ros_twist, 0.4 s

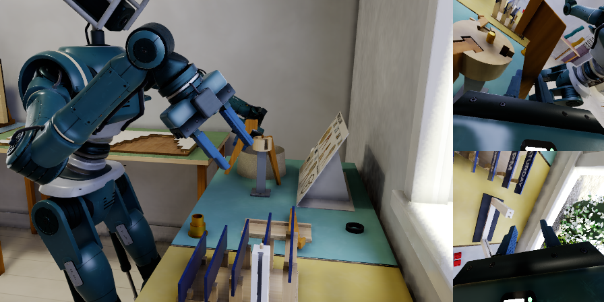R 568 -418 375, 55 27 -79, 49 66 57, 48. L 360 338 182, -3 -94 -33, -91 -11 40, 27. Base. Camera 757 -1037 553, -30 92 -27, 95 31 1

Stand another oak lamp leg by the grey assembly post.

right_twist: {linear: {x: 0.000, y: 0.000, z: 0.000}, angular: {x: 0.00, y: 0.00, z: 0.00}}
right_gripper: {position: 0.048}
left_twist: {linear: {x: 0.006, y: 0.003, z: -0.039}, angular: {x: -0.03, y: -0.02, z: 0.01}}
left_gripper: {position: 0.000}
cmd_vel: {linear: {x: 0.000, y: 0.000}, angular: {z: 0.000}}
